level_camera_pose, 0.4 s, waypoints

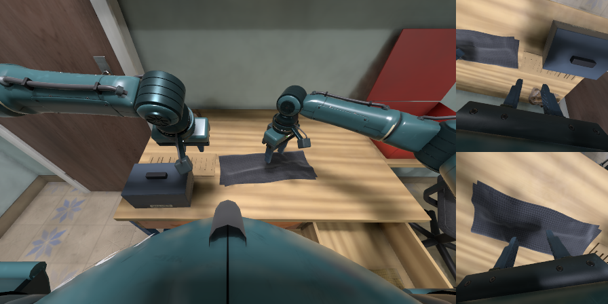R 163 431 366, 1 100 0, -79 0 -61, 57. L -96 319 296, 0 92 40, -100 0 0, 38. Base. Head 0 49. Camera 1297, 0 75 66, 100 0 0
R541608342501600500421500439057 L476580324500592540400500500038 B500500500 E500500

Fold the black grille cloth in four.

R526608342500600500406500466057 L463575324500592540400500499038 E504497
